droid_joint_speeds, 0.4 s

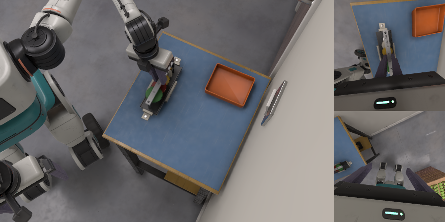R joints 126 1 -88 78 -55 99 -100, 367 62 1100, 0 0 -100, 0 -100 0, 128. L joints 93 132 -87 138 87 -87 -53, 196 494 883, 16 9 -98, 85 50 18, 15. Torso joints 295. Base. Camera 616 292 1950, -28 14 -95, 53 85 -3

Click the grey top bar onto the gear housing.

[0.00, 0.00, 0.00, -0.01, 0.00, 0.00, 0.00, 0.00, 0.04, 0.00, -0.04, -0.01, -0.02, -0.01, -0.02, 0.78, -0.001, 0.000, 0.000, 0.000]
